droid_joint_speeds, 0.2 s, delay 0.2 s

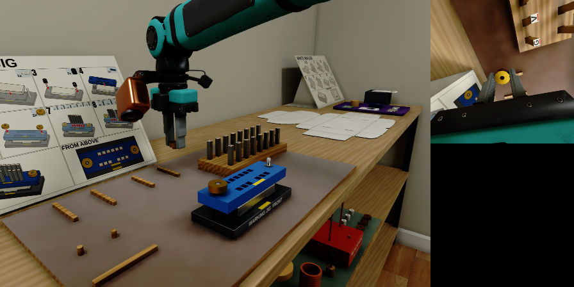R joints 15 13 88 0 79 -100, 765 -183 74, 0 0 -100, -100 9 0, 27. Camera 288 272 258, 60 -75 -28, -79 -62 -1

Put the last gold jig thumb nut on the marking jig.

[0.11, -0.38, 0.43, 0.02, -0.06, -0.93, 1.00]
